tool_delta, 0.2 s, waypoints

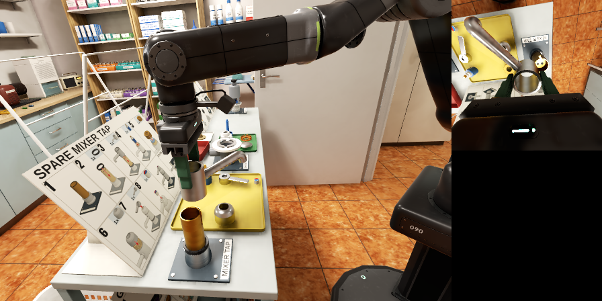R -91 245 398, 0 100 0, -14 0 -99, 55. Camera 1308, -3 45 89, 100 8 0

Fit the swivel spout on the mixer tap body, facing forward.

R500512494500500518490
